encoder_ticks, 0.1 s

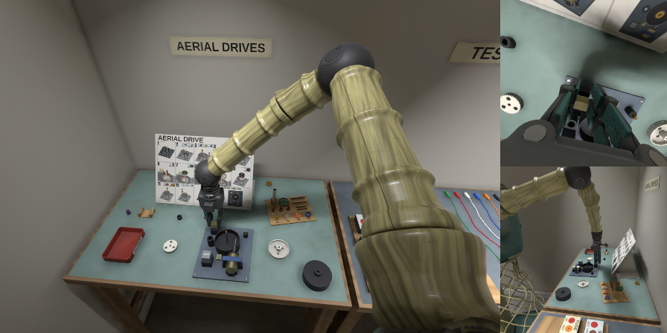R joints 111 31 35 103 -78 -44 -89, 715 -195 887, -1 0 -100, -54 -84 0, 23. Torso joints 774. Base. Head -28 39. Camera 125 -40 1633, 69 -36 -63, -46 -89 0
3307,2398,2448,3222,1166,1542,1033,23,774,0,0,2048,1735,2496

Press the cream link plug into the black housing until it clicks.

3304,2395,2445,3222,1161,1545,1037,12,774,0,0,2048,1735,2496
